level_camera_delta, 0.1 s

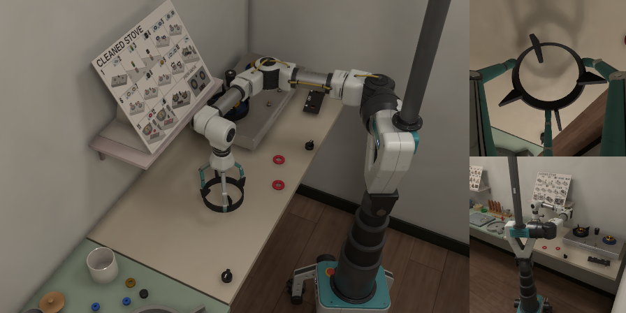R -46 1349 1179, -1 100 0, 91 1 -40, 139, tips 0 -73 199, 67 40 200, -65 39 200. Base. Camera 1434, 0 70 71, 100 0 0

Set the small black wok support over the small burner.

R543478556500500499485t500537500i449471498m551472496 B500500500
